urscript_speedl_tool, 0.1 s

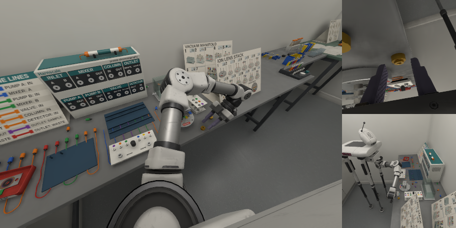R 193 474 389, -65 70 -29, 41 -1 -91, 38. Base. Camera 505, 0 71 70, 100 0 0

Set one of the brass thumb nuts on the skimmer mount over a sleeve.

speedl(in_tool([-0.004, 0.004, 0.053, 0.00, 0.00, 0.00]), a=5)
rq_move(167)
set_base([0.000, 0.000, 0.00])
